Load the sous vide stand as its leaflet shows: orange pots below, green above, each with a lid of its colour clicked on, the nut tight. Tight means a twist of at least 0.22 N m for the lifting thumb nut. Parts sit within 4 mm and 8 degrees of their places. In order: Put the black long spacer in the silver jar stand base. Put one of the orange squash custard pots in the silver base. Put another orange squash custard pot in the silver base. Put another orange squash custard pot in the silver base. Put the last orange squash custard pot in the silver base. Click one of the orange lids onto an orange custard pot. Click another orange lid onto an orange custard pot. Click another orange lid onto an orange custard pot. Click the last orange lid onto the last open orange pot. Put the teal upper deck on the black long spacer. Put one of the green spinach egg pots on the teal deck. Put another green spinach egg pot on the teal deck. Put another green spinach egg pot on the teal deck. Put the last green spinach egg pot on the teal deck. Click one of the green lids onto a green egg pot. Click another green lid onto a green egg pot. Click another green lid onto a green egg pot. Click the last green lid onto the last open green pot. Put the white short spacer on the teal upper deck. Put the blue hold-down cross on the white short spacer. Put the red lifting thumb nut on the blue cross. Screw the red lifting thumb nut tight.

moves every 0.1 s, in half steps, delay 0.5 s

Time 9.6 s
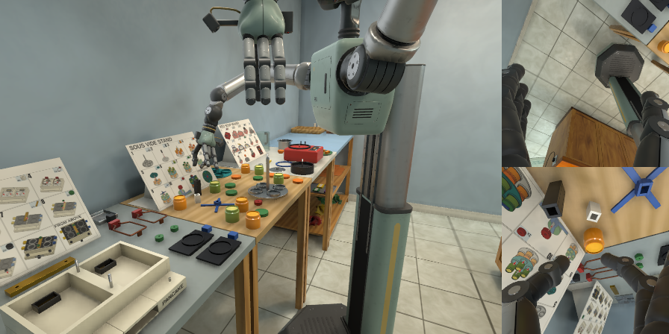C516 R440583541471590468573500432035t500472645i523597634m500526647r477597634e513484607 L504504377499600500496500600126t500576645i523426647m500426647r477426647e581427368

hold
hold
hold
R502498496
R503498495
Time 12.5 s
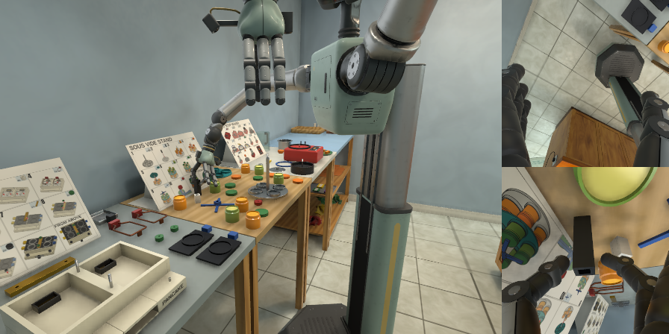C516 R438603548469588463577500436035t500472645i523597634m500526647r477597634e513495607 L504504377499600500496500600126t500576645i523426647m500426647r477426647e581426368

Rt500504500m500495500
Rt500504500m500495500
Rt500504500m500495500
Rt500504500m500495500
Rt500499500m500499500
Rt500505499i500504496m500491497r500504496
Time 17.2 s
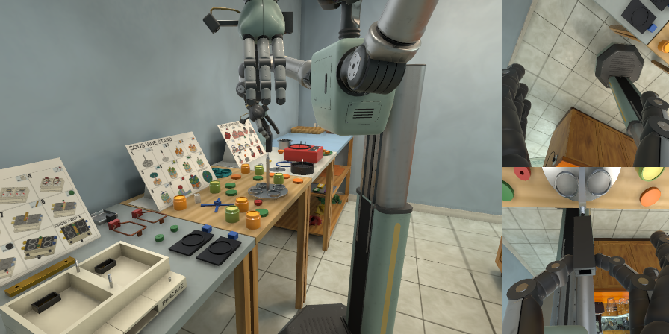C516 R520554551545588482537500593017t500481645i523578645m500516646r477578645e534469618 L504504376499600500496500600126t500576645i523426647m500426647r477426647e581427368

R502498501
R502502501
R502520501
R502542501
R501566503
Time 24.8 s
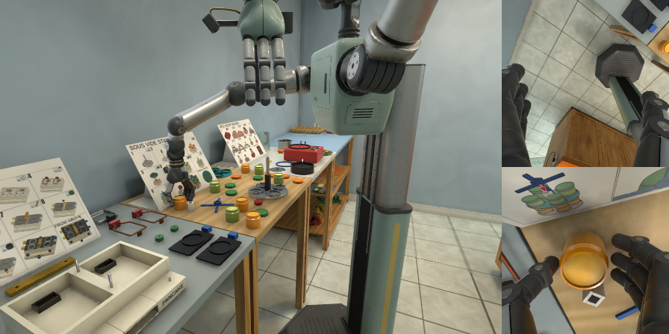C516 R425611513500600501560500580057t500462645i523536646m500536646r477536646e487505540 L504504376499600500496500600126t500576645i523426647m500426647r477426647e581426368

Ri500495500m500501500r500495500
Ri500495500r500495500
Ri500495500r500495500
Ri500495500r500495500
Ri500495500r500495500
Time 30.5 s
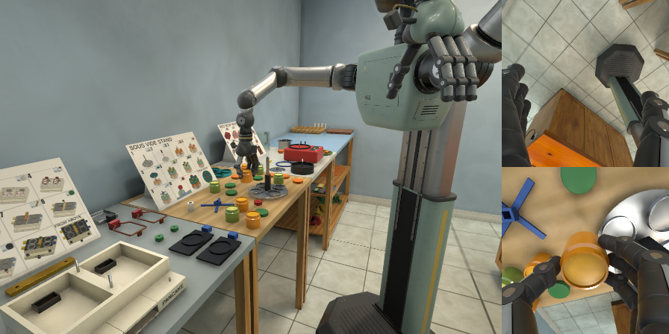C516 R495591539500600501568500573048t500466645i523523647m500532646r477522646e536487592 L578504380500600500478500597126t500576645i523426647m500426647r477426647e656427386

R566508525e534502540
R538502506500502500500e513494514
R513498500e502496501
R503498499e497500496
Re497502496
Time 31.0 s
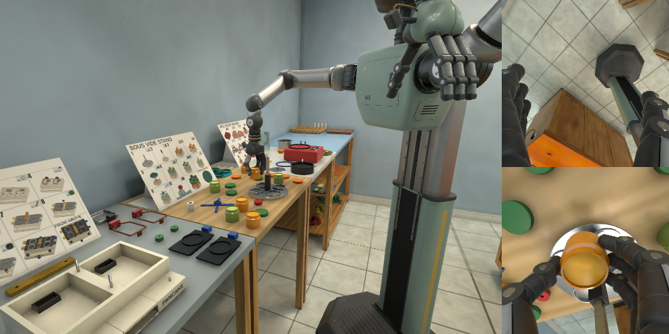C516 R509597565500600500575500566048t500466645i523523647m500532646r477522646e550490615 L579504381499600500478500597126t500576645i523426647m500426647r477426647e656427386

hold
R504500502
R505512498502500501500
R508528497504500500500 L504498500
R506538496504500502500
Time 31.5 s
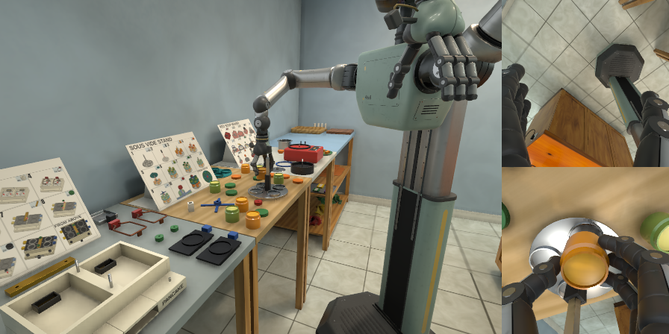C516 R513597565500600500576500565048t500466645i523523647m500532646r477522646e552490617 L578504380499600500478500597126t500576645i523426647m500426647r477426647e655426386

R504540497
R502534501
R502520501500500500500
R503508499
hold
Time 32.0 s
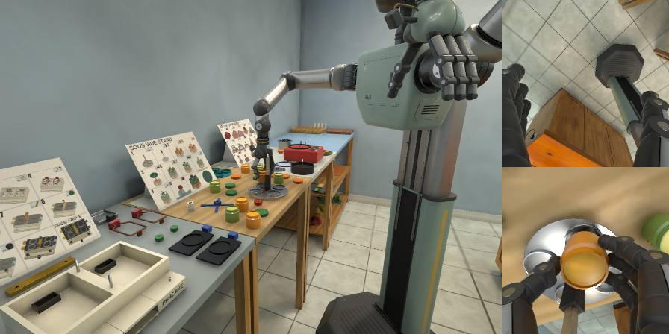C516 R514603565499600502576499565048t500466645i523523647m500532646r477522646e550492615 L579504380499600500478500597126t500576645i523426647m500426647r477426647e656426386

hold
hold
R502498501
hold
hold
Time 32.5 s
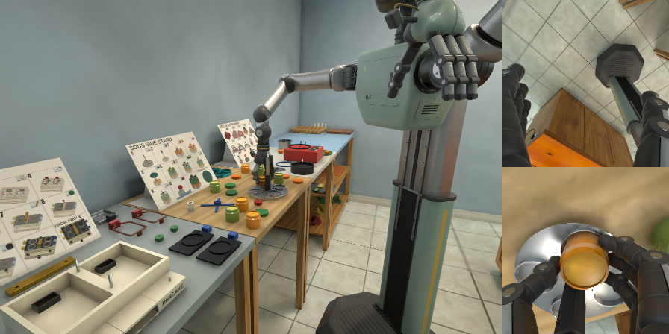C516 R514608565499600502576499565048t500466645i523523647m500532646r477522646e549495614 L579504380499600500478500597126t500576645i523426647m500426647r477426647e656426386

Rt500515497i500490497m500491499r500492498
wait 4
Ri500491497
Rt500507499i500496499m500496499r500496499
Rt500499500i500500501m500500501r500500501
Ri500501500m500501500r500501500
Rm500501500
Rt500499500i500501500m500501500r500501500
Rt500499500i500502500m500502500r500502500
Rt500495500i500506500m500505500r500507500
Rt500491500i500515499m500508500r500516500
Rt500491500i500516500m500508500r500517500
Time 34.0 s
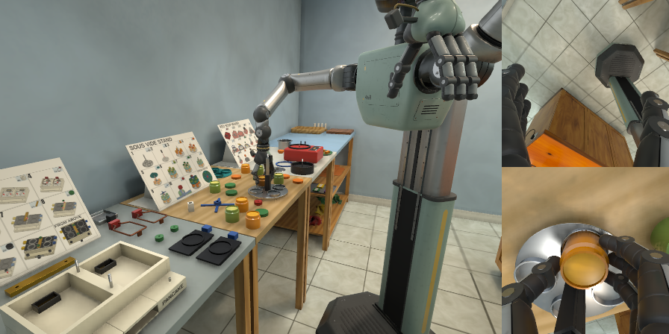C516 R514608565499600502576499565053t500463645i523525647m500534647r477524647e550494614 L579504380499600500478500597126t500576645i523426647m500426647r477426647e656426386

Rt500494500i500511500m500505500r500512500
Rt500498500i500505500m500501500r500505500
Rt500501500
R502484501t500502500
R502460501499500502500
R485436499
R458420494500502500500
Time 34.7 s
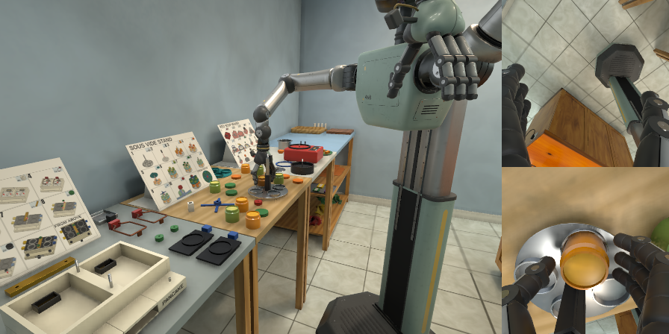C516 R514608565499600502576499565069t500455645i523540647m500542647r477541647e549494614 L579504380499600500478500597126t500576645i523426647m500426647r477426647e656426386

R428436470500504500500
R410476439498506499500
R417504408499508497500
R441514382501508498500e431508384
R470514370500508500500e444510384
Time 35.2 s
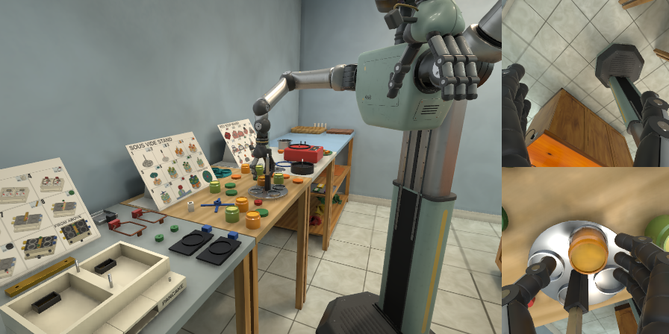C516 R510595565498600502576500565067t500457645i523541647m500541647r477541647e550490615 L579504381499600500478500597126t500576645i523426647m500426647r477426647e656426386

R489512367497510501500
R500512368497510501500
R504514372499508502500
R504512390499506502500
R504510417498504499500
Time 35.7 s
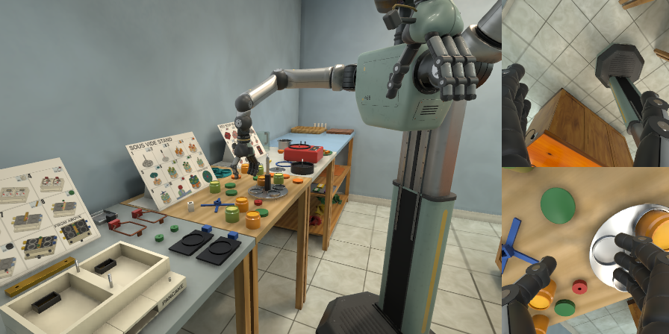C516 R491595539500600502580499559067t500457645i523541647m500541647r477541647e534490588 L578504380500600500478500597126t500576645i523426647m500426647r477426647e656426386

R501504453
R502500483
R504498502
hold
hold
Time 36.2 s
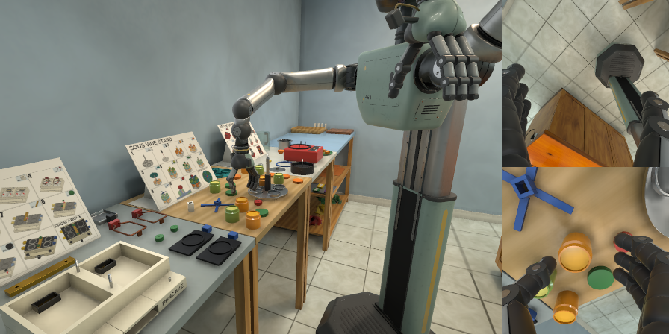C516 R491599507500600501584499554067t500457645i523541647m500541647r477541647e529496562 L579504380499600500478500597126t500576645i523426647m500426647r477426647e656426386

R499508502
R498524504
R497540505
R497548505
R500542504
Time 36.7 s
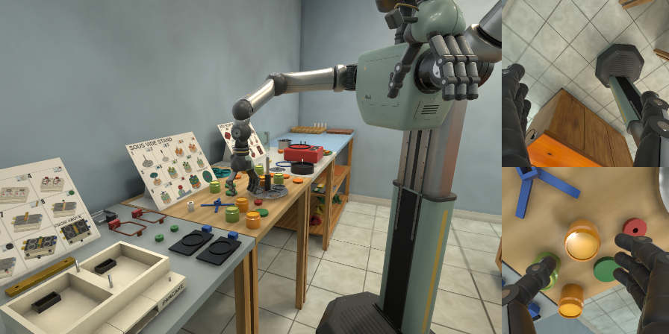C516 R491599505500600500584500554067t500457645i523541647m500541647r477541647e529496560 L579504380499600500478500597126t500576645i523426647m500426647r477426647e656426386

R501528503499502502500
R503516504
hold
hold
hold
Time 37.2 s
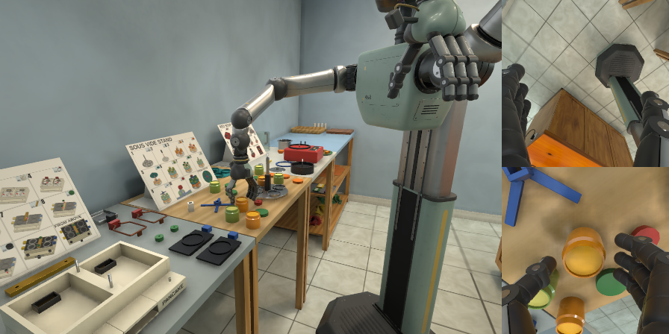C516 R490609505501600500584499554067t500457645i523541647m500541647r477541647e529502557 L579504380499600500478500597126t500576645i523426647m500426647r477426647e656426386

hold
hold
R502498501
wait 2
R501498503
Rt500504500i500496500m500496500r500496500
Rt500505500i500495500m500495500r500495500
Rt500505500i500495500r500495500
Rt500505500i500495500m500495500r500495500
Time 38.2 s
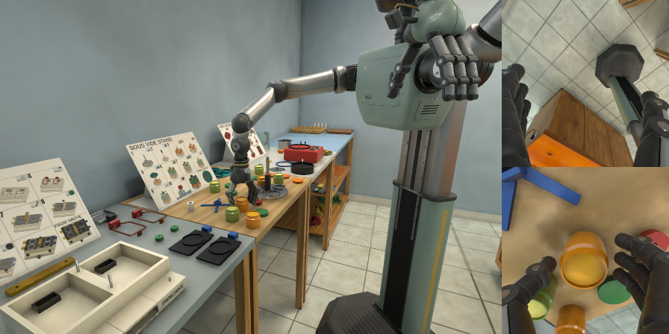C516 R490611505500600500585500553066t500457645i523540647m500541647r477540647e529504557 L579504380499600500478500597126t500576645i523426647m500426647r477426647e656426386

Rt500505500i500495500m500495500r500495500
Rt500505500i500495500m500495500r500495500
Rt500505500i500495500m500495500r500495500
Rt500500499i500495500m500494500r500495500
Rt500499500i500494500m500499500r500495500
Ri500494500r500494500
Ri500494500r500494500
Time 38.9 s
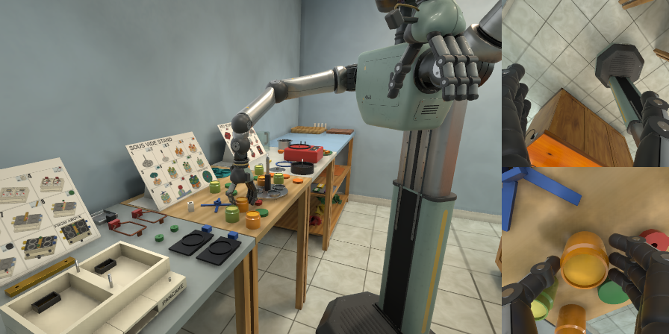C516 R490611505500600500585500553052t500464645i523533647m500533647r477533647e529504557 L579504380499600500478500597126t500576645i523426647m500426647r477426647e656426386

Ri500494500r500494500
Ri500494500r500494500
Ri500499500r500494500
Rt500501500i500499500m500498500r500499500
Rt500508499i500496499m500495499r500498499
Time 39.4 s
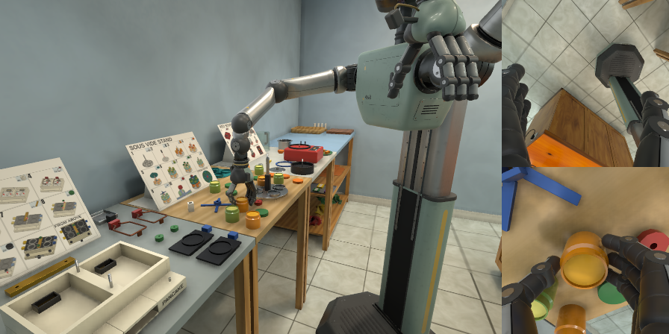C516 R490611505500600500585500553052t500463645i523525647m500532647r477525647e529504557 L579504380499600500478500597126t500576645i523426647m500426647r477426647e656426386

Rt500514497i500493497m500493498r500495497
Rt500517496i500491497m500492498r500493497
hold
Rt500516497m500491499r500492498
R504484502i500491498m500491498
R505460503
R531450509500514500500
R576456518500536500500e500482558
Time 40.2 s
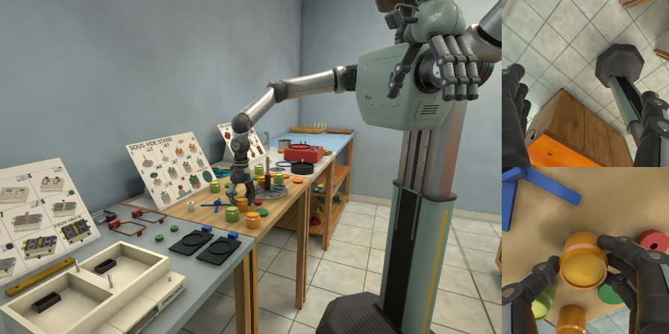C516 R490611505500600500585500553048t500465645i523522646m500530646r477521646e529504557 L579504380499600500478500597126t500576645i523426647m500426647r477426647e656426386

R604466526500548500500e505490570
R612474528500552500500e509500565
R615480529501556498500e510498555
R616482528499558497500e509484545
R609480533498558499500e509472540
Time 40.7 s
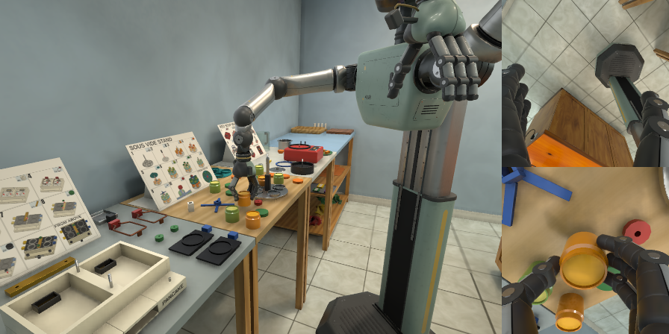C516 R498603507500600500591500542048t500465645i523521647m500530647r477521646e529499565 L579504380499600500478500597126t500576645i523426647m500426647r477426647e656426386

R610480545501560498500e510478541
R593480565501562498500e518482554
R567480584499564497500e527472574
R533480602499558497500e542472593
R496484614501548498500e559482609 Le495500497
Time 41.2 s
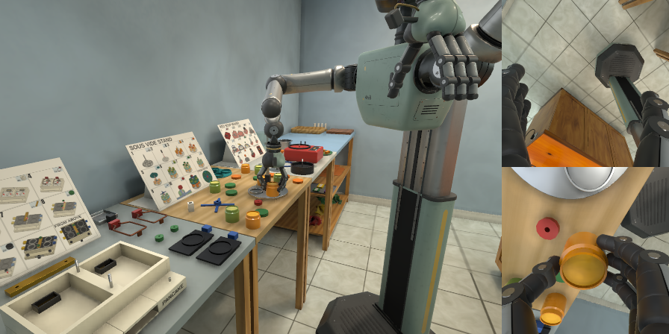C516 R528597514499600500600501491048t500465645i523521647m500530647r477521646e532496581 L579504380499600500478500597126t500576645i523426647m500426647r477426647e656426386

R470492617500542500500e572496610
R459502612500538500500e570500592
R461516590500528500500
R472530555500518500500
R485528526
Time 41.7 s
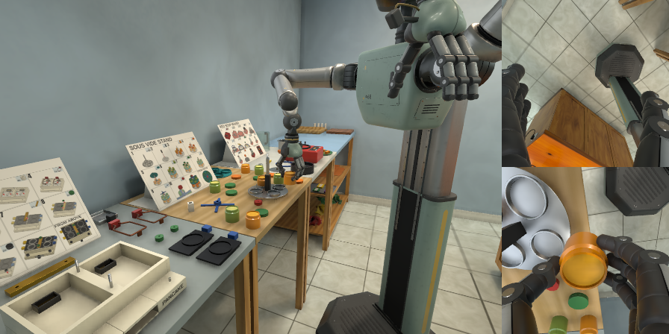C516 R542592538499600500580501440048t500465645i523521647m500530646r477521646e542490604 L579504380499600500478500597126t500576645i523426647m500426647r477426647e656426385

hold
R500500500
hold
hold
R504498502500502500500
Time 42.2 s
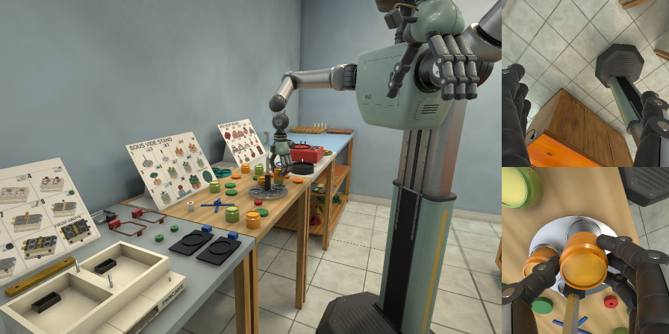C516 R533597558500600500565500424048t500465645i523521647m500530646r477521646e554492619 L579504381499600500478500597126t500576645i523426647m500426647r477426647e656426385

R503500499
R505514496503500499500
R508526493
R507534495
R504538497
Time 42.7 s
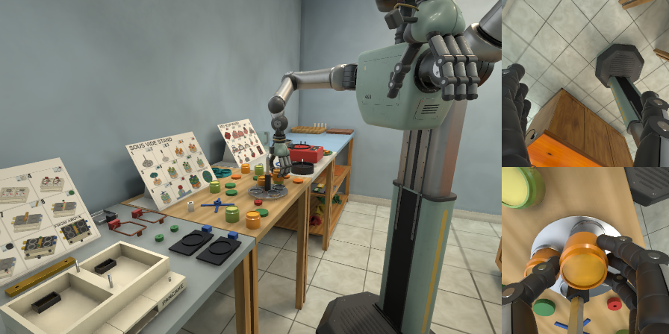C516 R533597558500600500564500423048t500465645i523521647m500530646r477521646e554492619 L579504380499600500478500597126t500576645i523426647m500426647r477426647e656426385

R502530501500500500500
R502518501
hold
hold
hold
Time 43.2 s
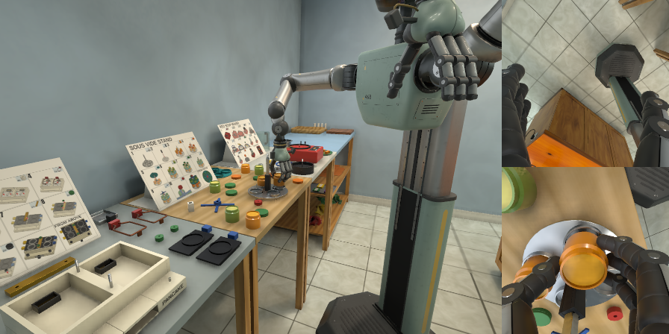C516 R534605556500600502564501423048t500465645i523521647m500530646r477521646e552496616 L579504380499600500478500597126t500576645i523426647m500426647r477426647e656426385

hold
hold
R503500499
hold
R501498498
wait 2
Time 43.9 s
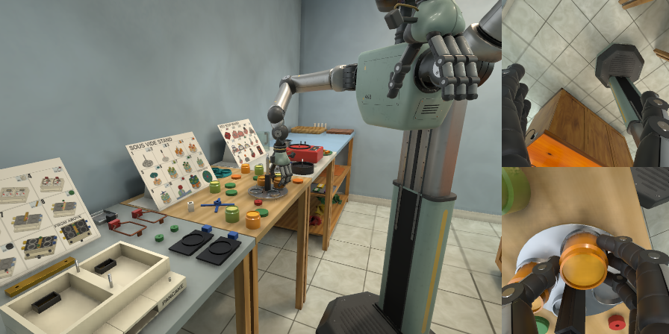C516 R534608556500600502564501423048t500465645i523521647m500530646r477521646e551497615 L579504380499600500478500597126t500576645i523426647m500426647r477426647e656426385

Rt500515497m500492499r500493499
R502500501t500507499i500496499m500496500r500497500
Rt500499500i500500501m500500501r500500499
Ri500501500m500501500r500501500
hold
Rt500499500i500501499m500501499r500501500
Rt500499500i500502500m500502500r500502500
Rt500495500i500507500m500506500r500507500
Rt500491500i500515500m500508500r500515500
Rt500491500i500518500m500508500r500518500
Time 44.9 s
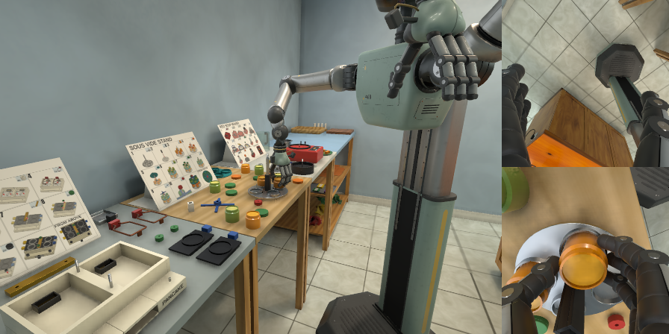C516 R534608556500600501564501423052t500462645i523523647m500532647r477522647e551497615 L579504380499600500478500597126t500576645i523426647m500426647r477426647e656426385

Rt500494500i500513500m500505500r500513500
Rt500498500
Rt500501500i500502500
R502484501t500502500
R504460502498500499500t500503500
R511448479498504499500
R522450444500512500500
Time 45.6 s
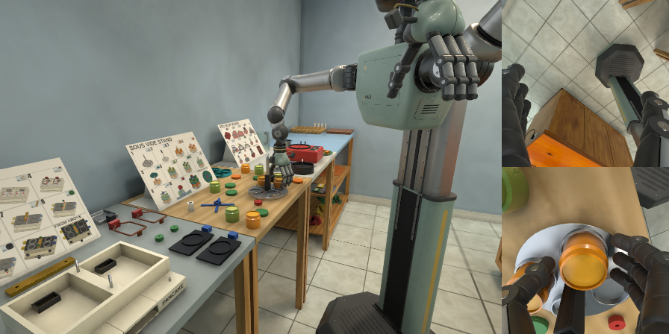C516 R534608556500600502564501423069t500454645i523540647m500540647r477540647e551497615 L579504380499600500478500597126t500576645i523426647m500426647r477426647e656426385

R522464408500522500500
R520486387501526498500
R506498378501528498500e429508383
R486502376498532499500e441510382
R468500383497532501500e455510390
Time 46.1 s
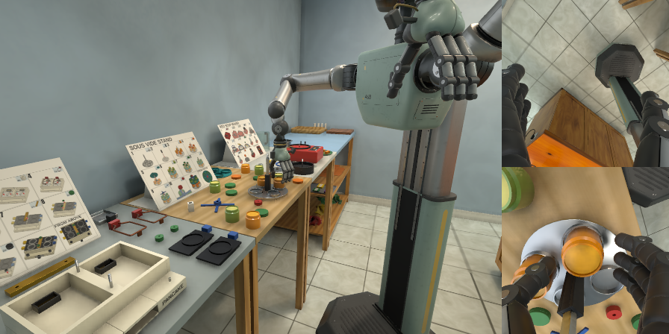C516 R535600553500600500562500422067t500456645i523541647m500541647r477541647e549494614 L579504381499600500478500597126t500576645i523426647m500426647r477426647e656426385

R455500390498532499500e465508392
R443500392500532500500
R435502398499532502500
R431500398497532501500
R429500401497530501500
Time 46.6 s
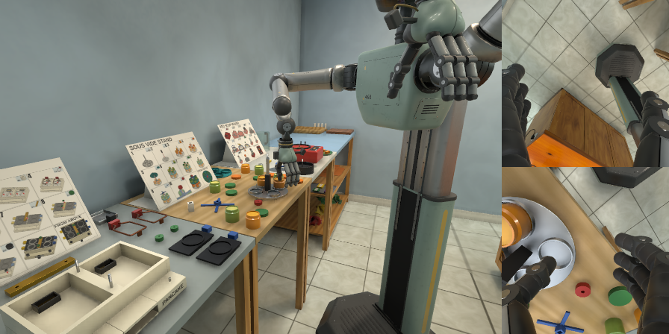C516 R535597522501600501540500408066t500457645i523541647m500541647r477541647e533496585 L579504380500600500478500597126t500576645i523426647m500426647r477426647e656427386

R430502404499530502500e503496383
R434502406499530502500e513488377
R441498418499526502500
R456498442499518502500
R475500469499510502500
